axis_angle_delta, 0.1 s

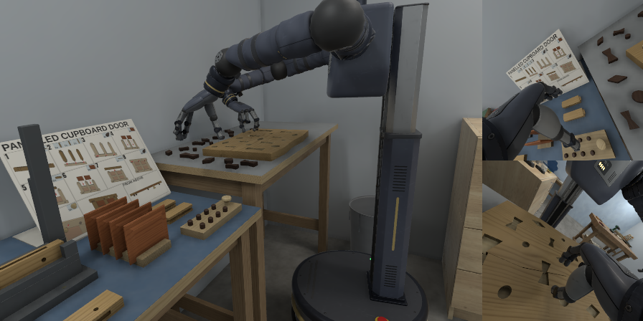R 465 -101 904, -18 7 -98, -91 37 19, 51, tips 15 14 124, 23 80 125, 6 79 125, -10 40 66, -21 39 60. L 470 384 972, 0 0 -100, -100 0 0, 96, tips 15 12 123, 21 -106 124, 4 -106 125, -13 -107 122, -28 -104 102. Base. Camera 92 1173 1133, 30 -91 -27, -95 -30 -5

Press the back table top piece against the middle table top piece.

right position: 0.6 3.2 -0.5; rotation: 0.26 0.39 -0.88 3.4; gripper: 5.1; thumb: -0.1 0.0 0.0; index: 0.0 0.0 0.0; middle: 0.0 0.0 0.0; ring: 0.0 0.0 0.1; little: 0.0 0.0 0.0
left position: 0.0 0.0 0.0
base: 0.0 0.0 0.0
